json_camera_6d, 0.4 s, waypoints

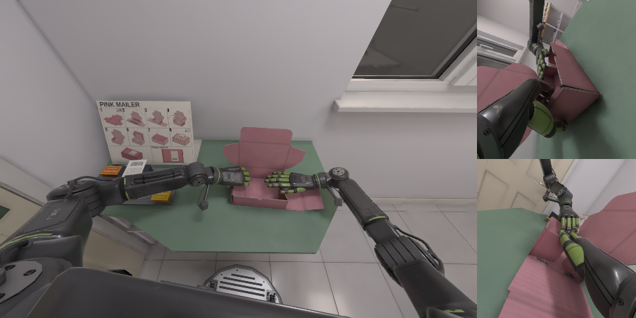R 194 153 690, -51 59 63, -85 -42 -30, 28, tips 50 105 75, 27 143 97, 4 153 102, -18 145 97, -40 124 84. L 2 103 689, 20 22 95, -98 5 20, 45, tips 15 -15 124, 22 -77 126, 5 -73 125, -13 -74 122, -28 -76 110. Base. Head 9 49. Camera 1405, 0 -66 -75
{"right": {"position": [0.194, 0.153, 0.690], "rotation": [-0.088, 0.688, -0.720, -0.855, -0.423, -0.300], "gripper": 0.028, "thumb": [0.050, 0.105, 0.075], "index": [0.027, 0.143, 0.097], "middle": [0.004, 0.153, 0.102], "ring": [-0.018, 0.145, 0.097], "little": [-0.040, 0.124, 0.084]}, "left": {"position": [0.002, 0.103, 0.689], "rotation": [0.005, 0.975, -0.223, -0.979, 0.050, 0.196], "gripper": 0.045, "thumb": [0.015, -0.015, 0.124], "index": [0.022, -0.077, 0.126], "middle": [0.005, -0.073, 0.125], "ring": [-0.013, -0.074, 0.122], "little": [-0.028, -0.076, 0.110]}, "base": [0.000, 0.000, 0.000], "head": [0.149, 0.849]}

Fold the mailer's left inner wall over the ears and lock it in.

{"right": {"position": [0.195, 0.163, 0.695], "rotation": [-0.091, 0.669, -0.737, -0.860, -0.427, -0.281], "gripper": 0.029, "thumb": [0.052, 0.104, 0.076], "index": [0.027, 0.143, 0.097], "middle": [0.004, 0.153, 0.102], "ring": [-0.018, 0.144, 0.098], "little": [-0.040, 0.120, 0.088]}, "left": {"position": [0.004, 0.097, 0.669], "rotation": [-0.048, 0.879, -0.474, -0.965, 0.082, 0.250], "gripper": 0.054, "thumb": [0.015, -0.012, 0.124], "index": [0.021, -0.081, 0.125], "middle": [0.004, -0.081, 0.125], "ring": [-0.013, -0.081, 0.122], "little": [-0.028, -0.083, 0.110]}, "base": [0.000, 0.000, 0.000], "head": [0.147, 0.849]}
